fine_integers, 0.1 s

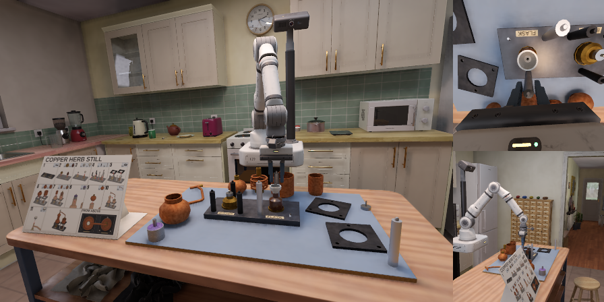R 557 120 125, 0 0 -100, 6 -100 0, 25. Base. Camera 1360 196 402, -93 -30 -20, -29 95 -7
55702,11977,12482,31377,996,5,2542,0,0,0

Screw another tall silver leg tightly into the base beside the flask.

55720,11981,12457,31381,860,2,1042,-5,0,0
